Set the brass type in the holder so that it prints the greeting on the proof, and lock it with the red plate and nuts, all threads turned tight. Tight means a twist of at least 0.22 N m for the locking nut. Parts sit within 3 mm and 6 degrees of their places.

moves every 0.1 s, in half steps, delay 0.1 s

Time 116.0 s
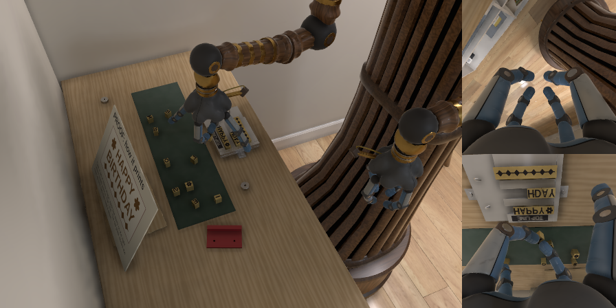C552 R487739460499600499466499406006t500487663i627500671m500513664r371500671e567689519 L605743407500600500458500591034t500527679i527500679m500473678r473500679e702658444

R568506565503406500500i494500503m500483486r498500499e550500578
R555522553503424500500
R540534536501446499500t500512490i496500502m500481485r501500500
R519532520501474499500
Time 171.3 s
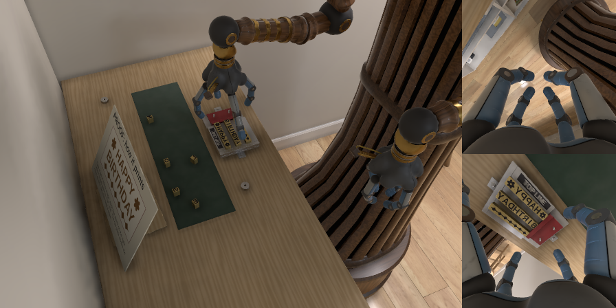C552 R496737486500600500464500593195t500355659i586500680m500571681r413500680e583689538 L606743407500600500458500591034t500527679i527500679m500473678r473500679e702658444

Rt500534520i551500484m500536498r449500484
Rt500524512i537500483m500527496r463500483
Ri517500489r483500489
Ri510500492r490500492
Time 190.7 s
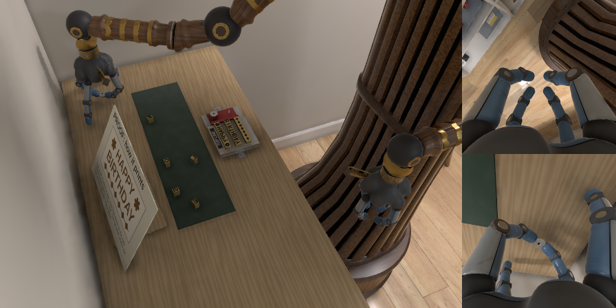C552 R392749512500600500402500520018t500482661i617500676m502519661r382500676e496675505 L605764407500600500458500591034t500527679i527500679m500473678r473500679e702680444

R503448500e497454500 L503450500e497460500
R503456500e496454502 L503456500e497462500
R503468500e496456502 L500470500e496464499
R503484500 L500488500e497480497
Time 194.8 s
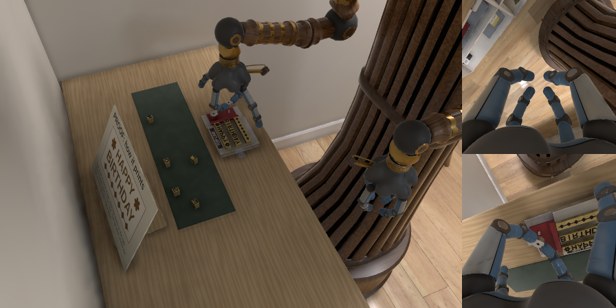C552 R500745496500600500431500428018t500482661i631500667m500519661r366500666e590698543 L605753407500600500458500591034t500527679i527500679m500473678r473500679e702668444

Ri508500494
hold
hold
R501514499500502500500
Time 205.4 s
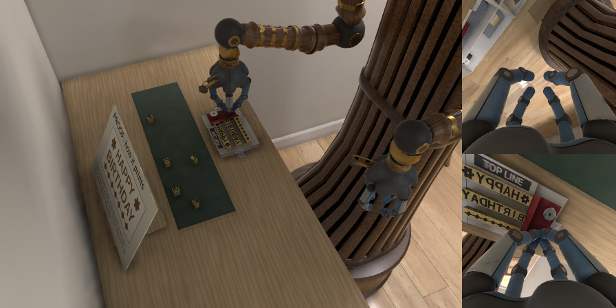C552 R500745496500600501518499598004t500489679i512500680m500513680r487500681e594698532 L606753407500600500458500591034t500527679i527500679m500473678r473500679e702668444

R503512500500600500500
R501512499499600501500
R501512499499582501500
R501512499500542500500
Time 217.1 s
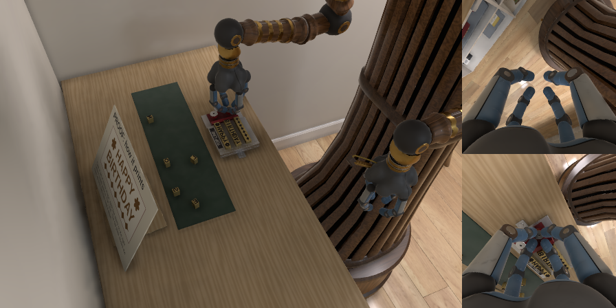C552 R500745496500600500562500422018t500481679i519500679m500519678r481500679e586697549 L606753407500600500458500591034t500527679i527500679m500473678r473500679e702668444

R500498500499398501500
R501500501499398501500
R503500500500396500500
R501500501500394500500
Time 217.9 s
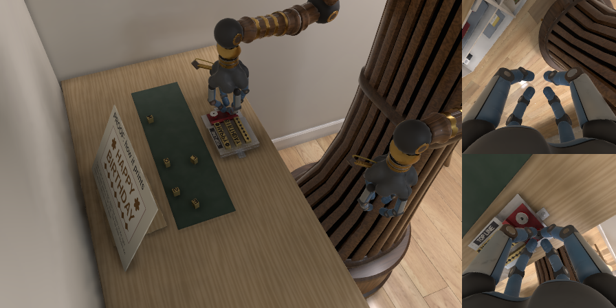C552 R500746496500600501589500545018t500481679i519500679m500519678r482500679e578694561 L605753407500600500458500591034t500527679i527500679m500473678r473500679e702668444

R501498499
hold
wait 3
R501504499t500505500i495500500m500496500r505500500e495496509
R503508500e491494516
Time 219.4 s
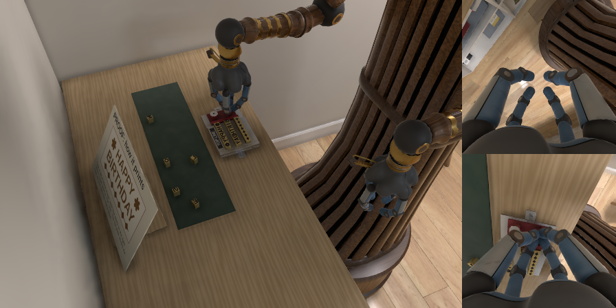C552 R500746496500600500593500462004t500488680i512498681m500512680r485500680e583696555 L606753407500600500458500591034t500527679i527500679m500473678r473500679e702668444

R499512499500604500500t500525484i466502475m500469476r532500478
R499512499500604500500t500531478i457501465m500459466r541499468
R500512500500604500500t500531478
R500512500500604500500
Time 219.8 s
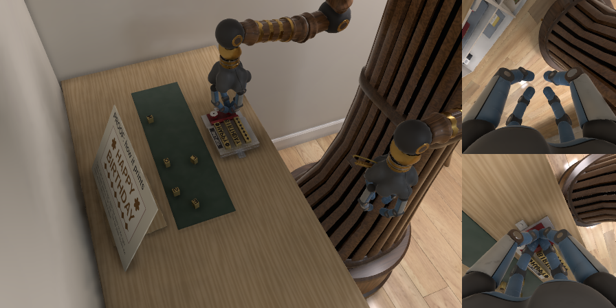C552 R500746496500600500547500412003t500489680i512499680m500512680r485501680e586697550 L606753407500600500458500591034t500527679i527500679m500473678r473500679e702668444

R499512501500602500500
R499512501500600500500
R499512501500600500500
R499512501500600500500
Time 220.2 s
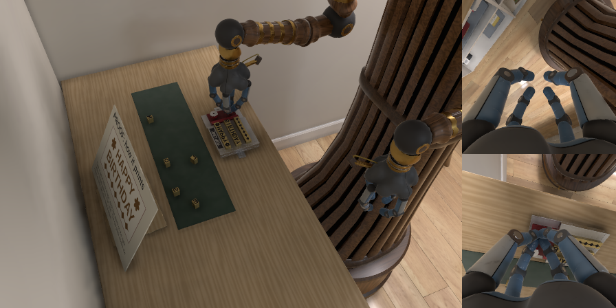C552 R500746496500600500472500404003t500489680i512499680m500512680r485501680e588698545 L606753407500600500458500591034t500527679i527500679m500473678r473500679e702668444

R500512503500600500500
R501512501500600500500e508502491
R501512501501600499500e505502491
R501512501501600499500
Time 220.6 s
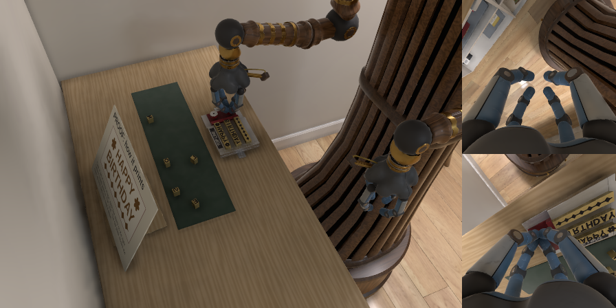C552 R500746496500600500414500449003t500489680i512499680m500512680r485501680e590698542 L606753407500600500458500591034t500527679i527500679m500473678r473500679e702668444

R501512501500600500500
R503512503500598500500
R503512503501598499500
R501512501500600497500
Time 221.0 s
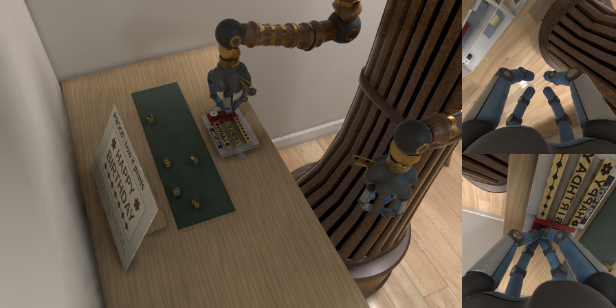C552 R500746496499600500402499521003t500489680i512499680m500512680r485501680e592698539 L606753407500600500458500591034t500527679i527500679m500473678r473500679e702668444

R504512501500600497500
R504512501501592499500
R504512501501576499500
R504512501499566499500
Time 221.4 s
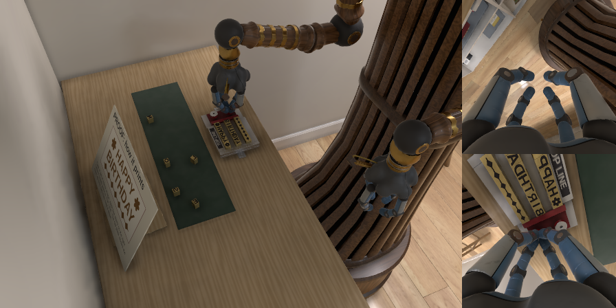C552 R499746496500600500447499585003t500489680i512499680m500512680r485501680e593699535 L606753407500600500458500591034t500527679i527500679m500473678r473500679e702668444

R504512501499566499500
R504512498500578497500
R504512498500590497500
R504512498499598499500
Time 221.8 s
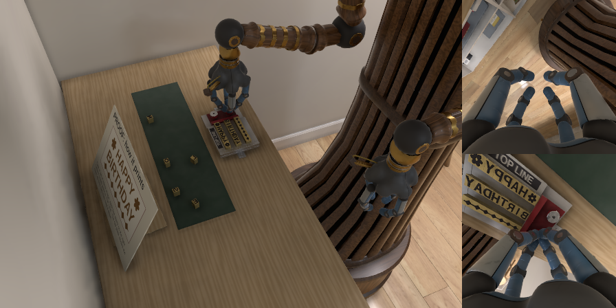C552 R499746496500600500491500600003t500489680i512499680m500512680r485501680e594699533 L606753407500600500458500591034t500527679i527500679m500473678r473500679e702668444

R504512498500600500500
R504512498500598497500
R503512497499598499500
R503512497499580499500
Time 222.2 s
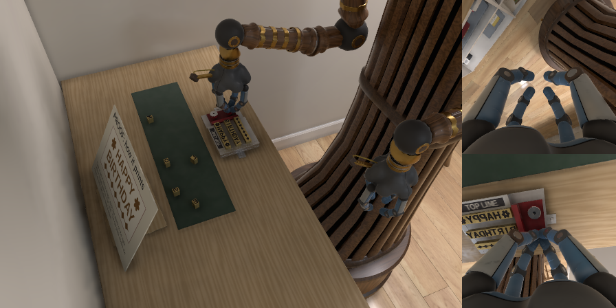C552 R500746496500600500568500573003t500489680i512499680m500512680r485501680e596698529 L606753407500600500458500591034t500527679i527500679m500473678r473500679e702668444

R503510497499542499500
hold
hold
R503504497
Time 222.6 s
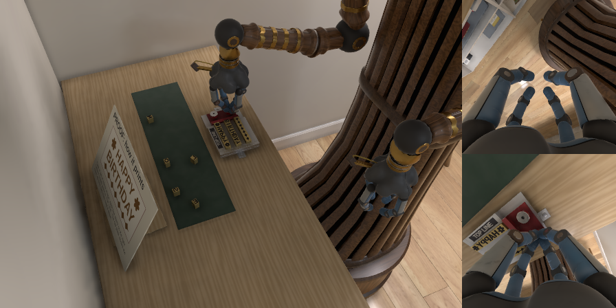C552 R500746496500600500586500552003t500489680i512499680m500512680r485501680e596698528 L606753407500600500458500591034t500527679i527500679m500473678r473500679e702668444

R503498497499492499500t500523484i466501474m500467475r533499476
R503498497499458499500t500507493i487501489m500487489r514499490
R503498497500422500500t500494498i504501497m500504497r499499498
R503496497500404500500t500492500i507501499m499507499r496499500
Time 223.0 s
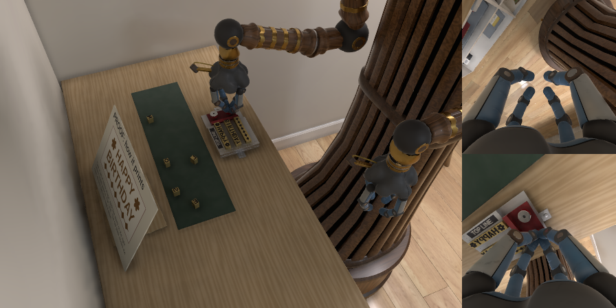C552 R500746496500600500578500563004t500489679i512499680m501512680r485501679e596699528 L605753407500600500458500591034t500527679i527500679m500473678r473500679e702668444

R501494499499400499500t500491501i506501500m499507501r495500501
R500498500499402499500t500495501m500505502
R500502500499402499500t500499500i501500500r498500500
R501502501500402500500t500501500m500499500
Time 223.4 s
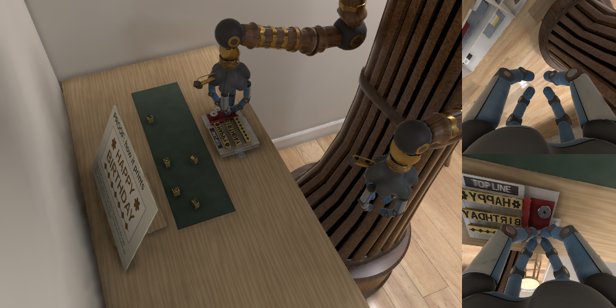C552 R500746496500600500506500600019t500480679i519500679m500519679r481500679e594699532 L606753407500600500458500591034t500527679i527500679m500473678r473500679e702668444

R500500503500402500500m500499500
R501500501500402500500
R500500500499402499500
R500500500499402499500
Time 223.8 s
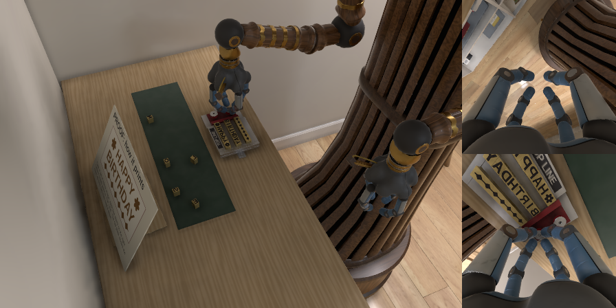C552 R500746496500600500443500582018t500481679i519500679m500519679r481500679e594698534 L606753407500600500458500591034t500527679i527500679m500473678r473500679e702668444

R500500500500402500500
R500500500500402500500
R500498500500402500500
R500498500500402500500
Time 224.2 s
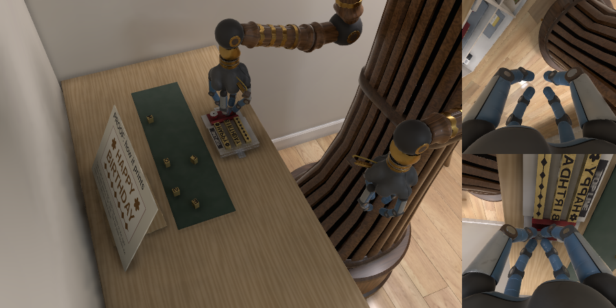C552 R500746496500600500402500521018t500481679i519500679m500518679r481500679e592698537 L606753407500600500458500591034t500527679i527500679m500473678r473500679e702668444

R501500501500404500500
R501500501500404500500
R500500500500402500500
R500500500500402500500e488498522
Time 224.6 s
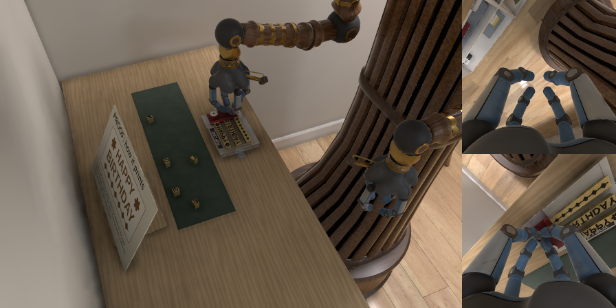C552 R500746496500600500419500441018t500481679i519500679m500518679r481500679e591698541 L606753407500600500458500591034t500527679i527500679m500473678r473500679e702668444

R500500500500402500500
R500500500500402500500
R501500501500402500500
R501500501500402500500
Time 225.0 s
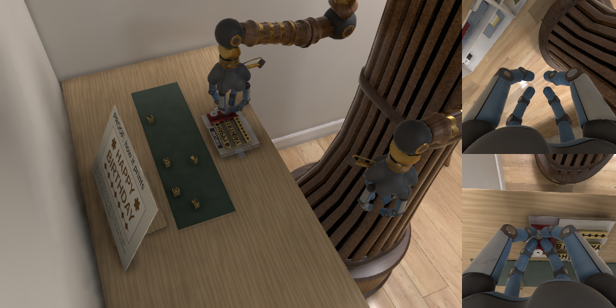C552 R500746496500600500472500404018t500481679i519500679m500518679r481500679e589698544 L606753407500600500458500591034t500527679i527500679m500473678r473500679e702668444

R500500500500402500500
R500500500500402500500
R500500500500400500500
R500498500500398500500
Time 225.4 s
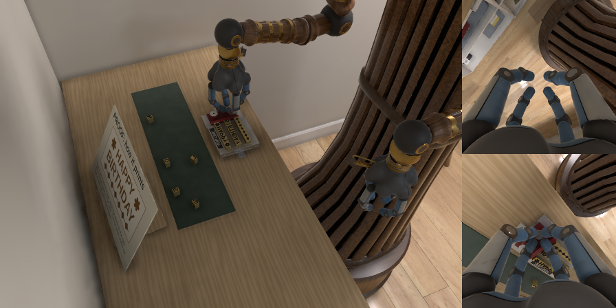C552 R500746496500600500545500411018t500481679i519500679m500518679r481500679e587697548 L606753407500600500458500591034t500527679i527500679m500473678r473500679e702668444

R500498500500398500500
R503500500500398500500
R503500500500398500500
R500500500499396501500e478490539
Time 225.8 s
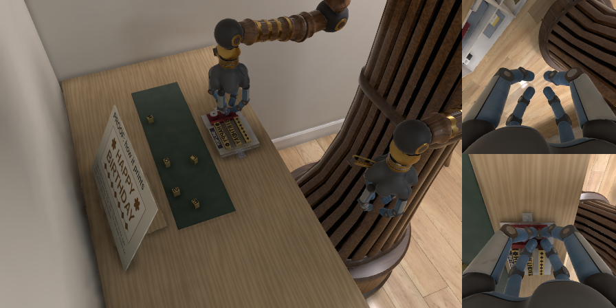C552 R500746496500600501598500478018t500481679i519500679m500518679r481500679e583696555 L606753407500600500458500591034t500527679i527500679m500473678r473500679e702668444

R500500500497394500500
R501500501500418500500
R500498500500462500500
R500498500
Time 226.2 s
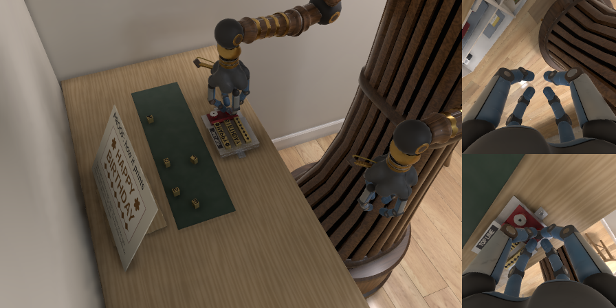C552 R500746496500600500591500541018t500481679i519500679m500518679r481500679e579695560 L606753407500600500458500591034t500527679i527500679m500473678r473500679e702668444

R500500500500500500500
hold
hold
R503502500t500505500i495500500m500495500r505500500
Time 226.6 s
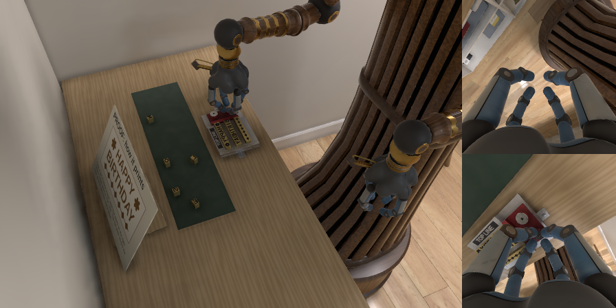C552 R500746496500600500590499544018t500481679i519500679m500518679r481500679e578695561 L606753407500600500458500591034t500527679i527500679m500473678r473500679e702668444

R503506503e495494517
R501508501t500505500i495500500m500495500r505500500e490492523
R500508500499508501500t500505500i495500500m500494500r505500500e494496516
R500508500500546500500t500505500i495500500m500494499r506500500e510504492
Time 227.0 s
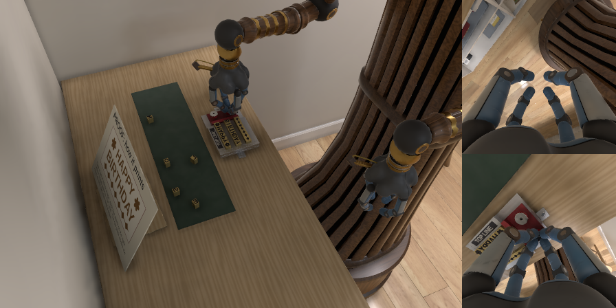C552 R500746496500600500590500544009t500486679i515500679m500515680r485500679e577694563 L606753407500600500458500591034t500527679i527500679m500473678r473500679e702668444

R501510501500586500500t500505500i494500500m499493499e524510471
R500510500500606500500t500500499i493500499m499492499r508500499
R500512500500610500500t500502499i496501498m499497498r505499498
R499514501501608499500t500513492i482501488m499482488r519499488
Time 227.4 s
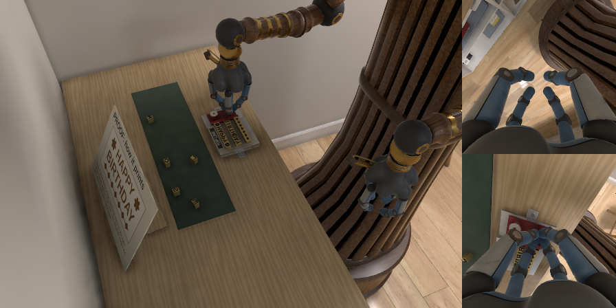C552 R500746496499600500596500472004t500487680i513498681m501511681r487501681e582696557 L606753407500600500458500591034t500527679i527500679m500473678r473500679e702668444

R499514501501606499500t500524485i467502475m499468475r533499475
R500512503501604499500t500531478i457501465m499458465r543499464
R500512503501604499500
R500512503501604499500
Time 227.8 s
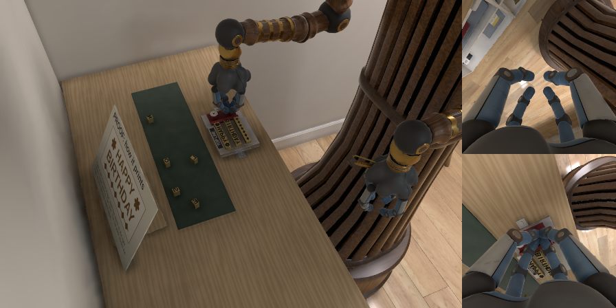C552 R500746496500600500556500417004t500488680i513499680m501512680r487501681e585697551 L606753407500600500458500591034t500527679i527500679m500473678r473500679e702668444

R500512503501604499500
R502512504500604500500
R503512503500602500500
R503512503501600499500
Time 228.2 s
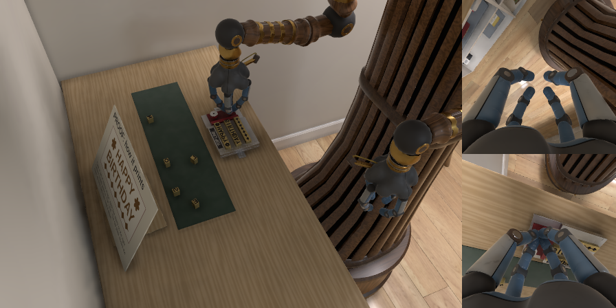C552 R500746496499600499472499404004t500488679i513499680m501512680r487502681e589698545 L606753407500600500458500591034t500527679i527500679m500473678r473500679e702668444

R503512503501600499500
R503512503501600499500
R503512503500600497500
R503512503500600497500
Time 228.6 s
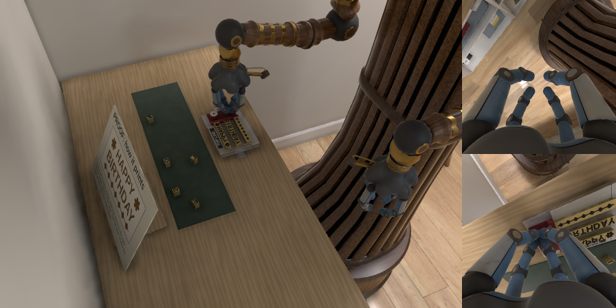C552 R500746496499600500419499441004t500489679i513499680m501512680r487502681e590698542 L606753407500600500458500591034t500527679i527500679m500473678r473500679e702668444

R504512501501598499500
R504512501501598499500e507500493
R504512501500600497500
R504512501500600497500
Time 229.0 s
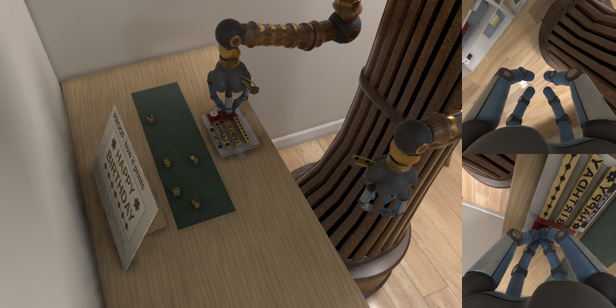C552 R500746496499600500402499521003t500489679i513499680m502512680r487502680e592698538 L606753407500600500458500591034t500527679i527500679m500473678r473500679e702668444

R503512500501600499500
R503512500501600499500
R503512500499590499500
R503512500499576499500
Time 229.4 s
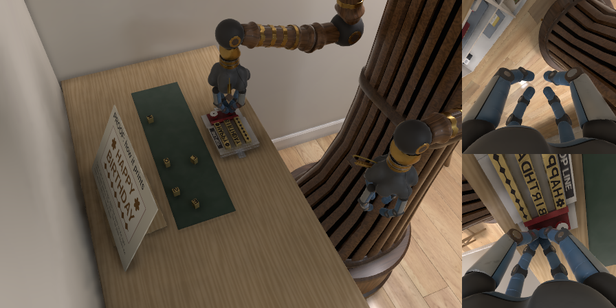C552 R500746496499600500441500581003t500489679i513499680m502512680r487502680e594698535 L606753407500600500458500591034t500527679i527500679m500473678r473500679e702668444

R503512500500566497500
R503512500500566497500
R504512498501578499500
R503512500500592500500
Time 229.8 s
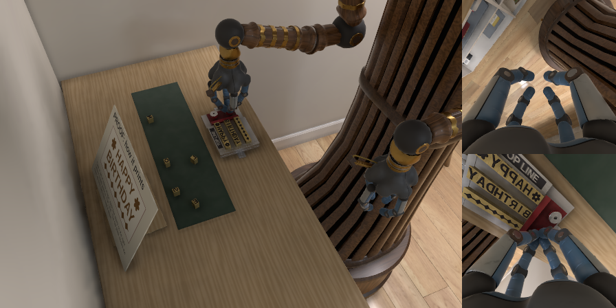C552 R500746496499600500483500598003t500489679i513498680m502512680r487502680e594698533 L606753407500600500458500591034t500527679i527500679m500473678r473500679e702668444

R501512499499598499500
R501512499499600499500
R501512499499600499500
R501512499499598499500
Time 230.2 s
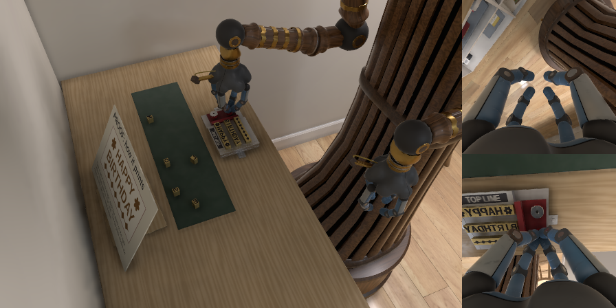C552 R500746496499600500553500585003t500489679i514498680m502512680r487502680e596698530 L606753407500600500458500591034t500527679i527500679m500473678r473500679e702668444

R501512499499580499500
R500512500499542499500
hold
hold
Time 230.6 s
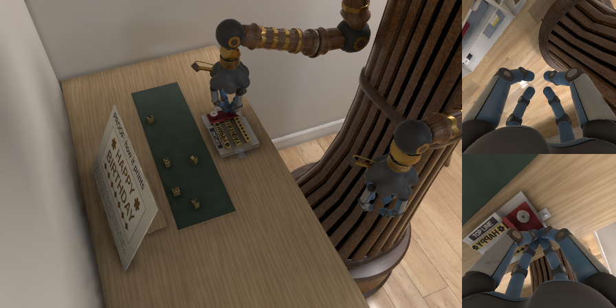C552 R500746496499600500585500552003t500489679i513498680m502512680r487502680e597698527 L606753407500600500458500591034t500527679i527500679m500473678r473500679e702668444

R500504500i457502465r542498465
R500498500499494499500t500523484i466502474m498467474r534498474
R500498500499458499500t500507493i486502489m498487489r514498489
R501498499500418500500t500495499i503502498m498504498r497498498
R501496499500402500500t500493500i506501499m498507499r494498499
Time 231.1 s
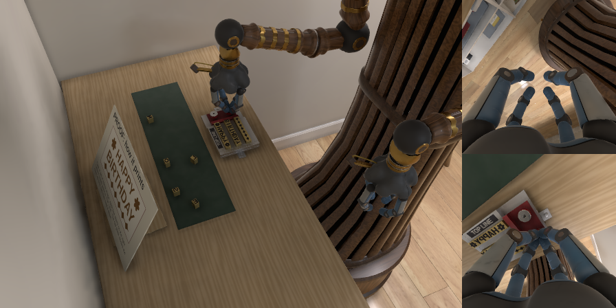C552 R500746496500600500572500570005t500488678i514499679m501512679r486501680e596698529 L605753407500600500458500591034t500527679i527500679m500473678r473500679e702668444

R500496500500400500500t500492501i506500500m499507500r493499500
R500498500499400499500t500496501i504500501r495500501
R500500500499400499500m500502500
R500500503500400500500
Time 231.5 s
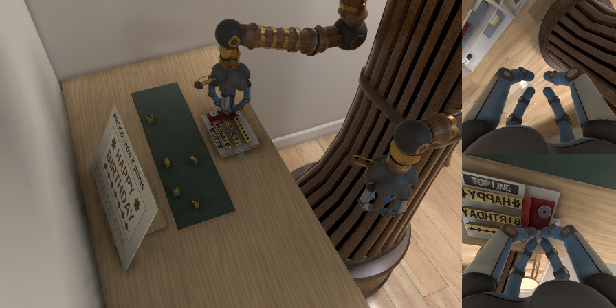C552 R500746496500600500503500600019t500481679i519500679m500519678r481500679e594699532 L606753407500600500458500591034t500527679i527500679m500473678r473500679e702668444

R500500503500400500500i499500500m500499500
R501500501500400500500
R501500499500400500500r501500500
R500500500500400500500
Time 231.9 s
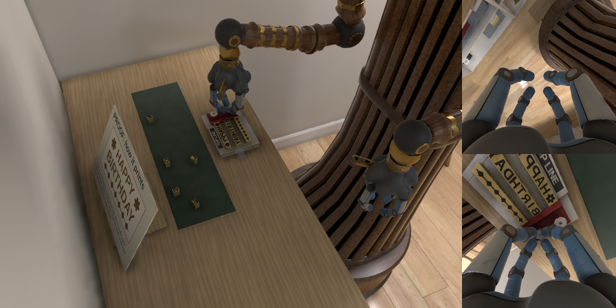C552 R500746496500600500433500574018t500481679i519500679m500519678r481500679e594698535 L606753407500600500458500591034t500527679i527500679m500473678r473500679e702668444

R500500500499400499500
R500500500499400499500
R500500500500400500500
R501500501500416500500
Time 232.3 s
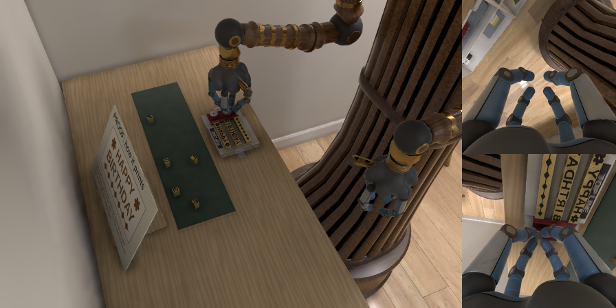C552 R500746496500600500401500516018t500481679i519500679m500519678r481500679e593698537 L606753407500600500458500591034t500527679i527500679m500473678r473500679e702668444

R501500501500456500500
R500500500500488500500
hold
hold
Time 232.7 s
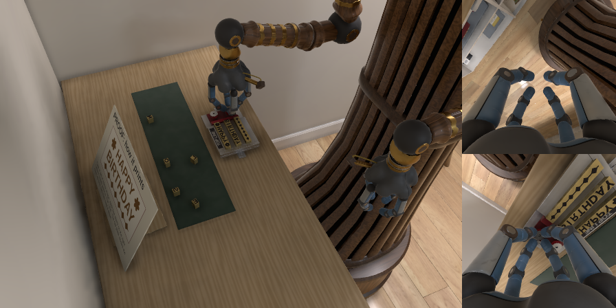C552 R500746496500600500403500477018t500481679i519500679m500519678r482500679e592698539 L606753407500600500458500591034t500527679i527500679m500473678r473500679e702668444

hold
hold
R500500503
hold
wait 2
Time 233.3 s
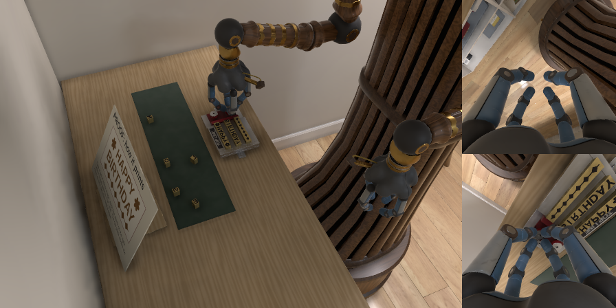C552 R500746496500600500403500477018t500481679i519500679m500519678r482500679e592698539 L606753407500600500458500591034t500527679i527500679m500473678r473500679e702668444

R501504499t500505500i495500500m500496501r505500500
R500508497
R499508499t500505500i494500500m500495500r506500500
R500508500500506500500t500501499i499500499m500494499r501500499
R501510501500540500500m500493499
